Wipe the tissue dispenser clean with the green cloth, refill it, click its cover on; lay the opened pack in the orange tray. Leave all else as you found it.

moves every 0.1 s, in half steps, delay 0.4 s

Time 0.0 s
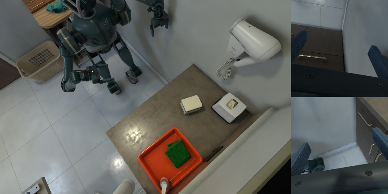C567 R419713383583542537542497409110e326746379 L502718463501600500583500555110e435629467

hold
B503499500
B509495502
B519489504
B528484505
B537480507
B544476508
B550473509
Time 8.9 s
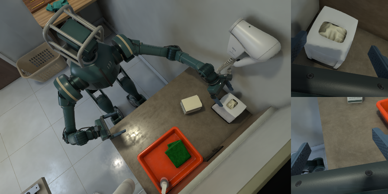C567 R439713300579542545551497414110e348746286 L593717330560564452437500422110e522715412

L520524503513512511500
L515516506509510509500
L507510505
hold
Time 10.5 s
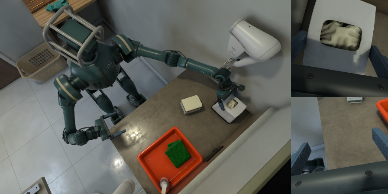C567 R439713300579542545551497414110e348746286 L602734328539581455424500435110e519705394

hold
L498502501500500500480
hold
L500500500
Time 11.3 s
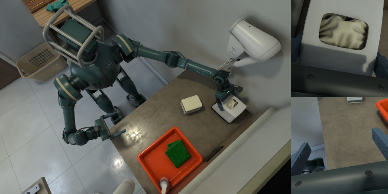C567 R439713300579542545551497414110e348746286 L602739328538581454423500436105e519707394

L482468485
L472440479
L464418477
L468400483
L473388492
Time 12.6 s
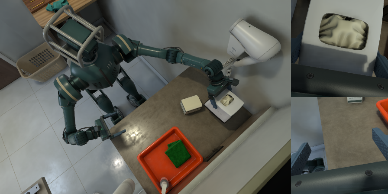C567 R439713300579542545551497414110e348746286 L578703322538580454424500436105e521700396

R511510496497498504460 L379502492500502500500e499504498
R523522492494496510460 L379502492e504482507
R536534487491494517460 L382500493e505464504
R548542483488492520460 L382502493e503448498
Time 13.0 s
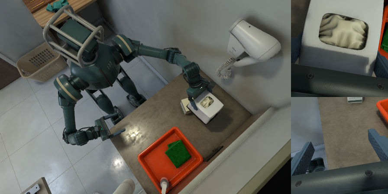C567 R440713300579542545551497414087e348746286 L549703320538580454423500436105e521709401

R553546480487490521460e533492486 L379502492e502436495
R553548480487490521460e554474486 L379502492e495438482
R551544481487490521460 L379500492e489434472
R550546479487492521466 L380504494e481432462
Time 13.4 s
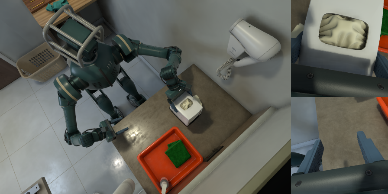C567 R446719298573551546555497416056e353744284 L526703318538580454423500436105e522705402

R539534483491494517500 L389520493500502500500e478450457
R526522490492496511500 L399544495e477470455
R513512495 L428578494e487496468
R503504498498500501500 L460600497e496526480
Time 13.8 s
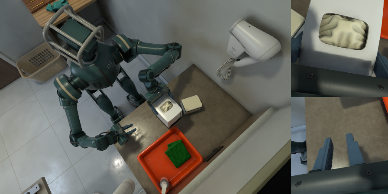C567 R457729294560566546562499421020e365739281 L500704316538580454423500436105e521691398

L479610500e503548489
L488600500e502550492
L494576501e503540496
L497548502e502526499
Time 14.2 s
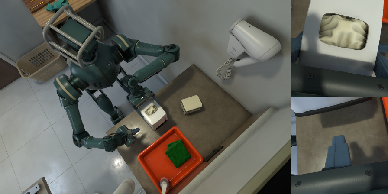C567 R462733292554572544564500423000e372736280 L482716315538580454422500437105e517684389

L498530501e499514498
L500518500
L500508500
hold
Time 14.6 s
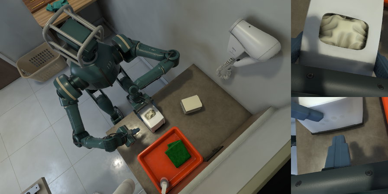C567 R462733292554572544564500423000e372736280 L479736315537580454422500437105e517695387

hold
R505514504498500501500
R509528509497500504500
R516548516497498504500
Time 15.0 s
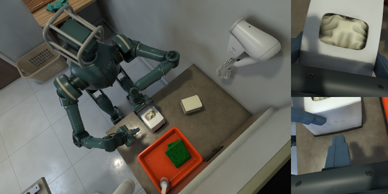C567 R462733292554572544564500423000e372736280 L479739315537580453422500437105e517696387

R523562521496500505500
R524568523496500505500
R523566521496500505500
R520554519
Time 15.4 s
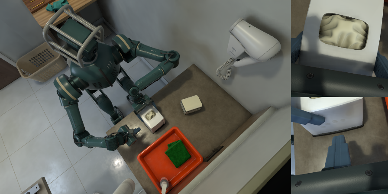C567 R464737293552573544564500423000e372737281 L479739315537580454422500437105e517696387

R518540515498500501500
R512528509
R507522505
R504514503
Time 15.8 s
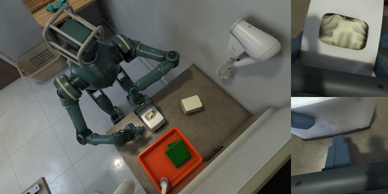C567 R469752298550576542564500423000e374742284 L479739315537580454422499437105e517696387

R501508502
R500504500
hold
hold
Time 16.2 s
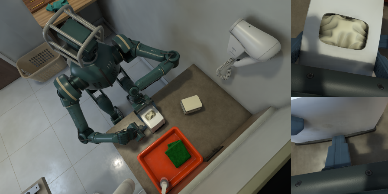C567 R471758300549577541564500423000e375744286 L479739315537580454422499437105e517696387

R499502498 L500500500
R499504498
L500496500
L500492500
L500488500
L500484500
L500486500
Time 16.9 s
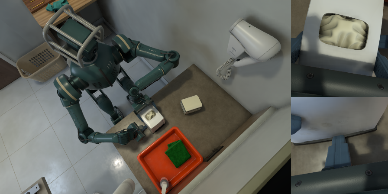C567 R471759300550576541564500423000e375745287 L479739315537581454422500437105e517696387

L502488499
L502490499
L500492500
hold
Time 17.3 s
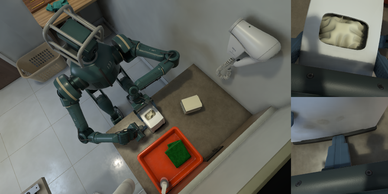C567 R471759300550576541564500423000e375745287 L479736315537580454422500437105e517695387

hold
hold
L500482500
L500462500
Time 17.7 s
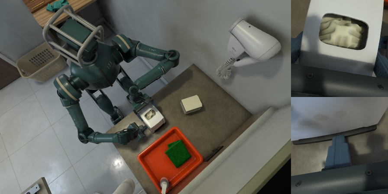C567 R471759300550576541564500423000e375745287 L479735315537580454422500437105e517694387

L500436500
L502418499
L502410499
L500410500
L498410505499506498500
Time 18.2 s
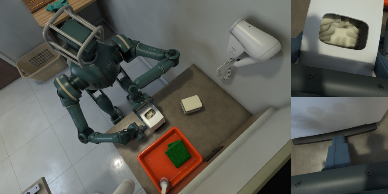C567 R471759300550576541564500423000e375745287 L479731315537580453422500437105e517692387

L495416512500516496500e495442524
L490440526498530492500e504448548
L485466538496544489500e517480564
L483480544496552489500
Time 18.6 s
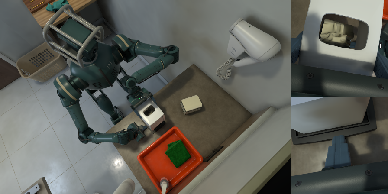C567 R471759300550576541564500423000e375745287 L479712315537580454422500437105e515683387

L484482541496554489500
R497498499 L488486536498554488500
R495490496 L492488532498554488500e520538557
R486466487 L495490528496554489500
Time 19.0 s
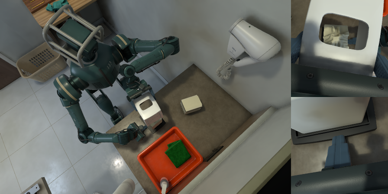C567 R471759300550576541564500423000e375745287 L477699320531578445411504456105e517674396

R477444476500504500540e494482485 L498492526496554489500
R477436458500516500540 L499492523496554489500
R483440441500532500540 L500494521498554488500
R500452434500544500540 L504494519497554486500
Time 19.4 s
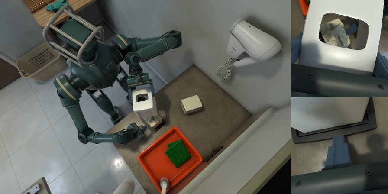C567 R471758300549577541564500423000e374745286 L474695328513574434401512495105e521680410

R517464436500552500540 L504494520495554487500
R532468446500554500540 L504496520496554489500
R541470454499554498540 L506496519496552489500
R549470461499556498540 L510498517496554489500
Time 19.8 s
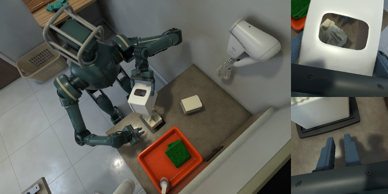C567 R466745291554577535554500416022e372740282 L474694334491572431408521534105e523688421

R556470464499556498532 L512498514495554487500
R561470470499556498500e566478511 L515498510495554487500e501508490
R564470476499556498500e574474518 L518500508497554486500
R574468484499556498500e587464525 L524500505497554486500
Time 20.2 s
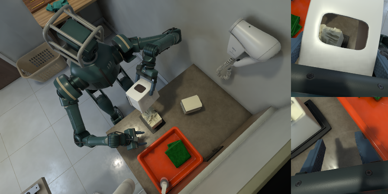C567 R472738279563577511517500402058e374736281 L475692338471572437431531566105e523693427

R582470491500554500500e593452531 L527502499496552489500
R591472504500552500500e594428533 L528502496497550490500
R593474510499550498500e588408536 L528502496497544490500
R570478511499538498500e567418534 L520502498498530492500
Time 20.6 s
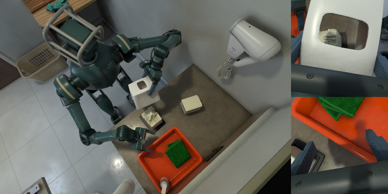C567 R487731271561577481470500405090e393728284 L479692341453574452472539588105e524696424

R543486508499524498500e545444528 L511500499497516495500
R520494503e519476514
R508498502500502500500e507488505
Re500496500
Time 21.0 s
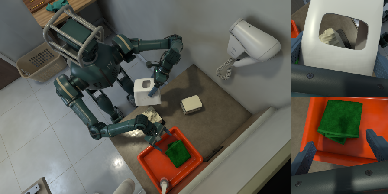C567 R504726272551577462440500420090e408716290 L484693340445577467503541591105e524697417

hold
R499504498
R501514493
R505528488501498502500e494496494
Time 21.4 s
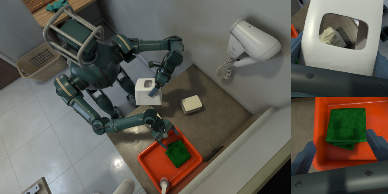C567 R511724273547577456431500427090e414708294 L486693340445578470511542590105e524697415

R509548479503498505500
R511564471505496504500
R513574470505496504500
R511570471505496504500
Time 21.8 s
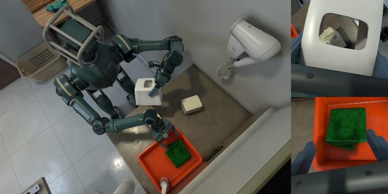C567 R511726273547577456432500427090e414708293 L486693340445578470511542590105e524697415

R512560480
R508552486501498502500
R506542490
R506534494
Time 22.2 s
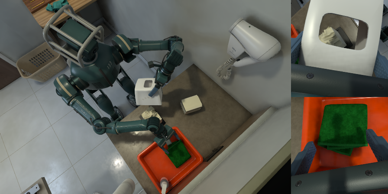C567 R513738267545579459433500426090e415710295 L486693340445578470511542590105e524697415

R505528497
R503522498
R501512497
hold
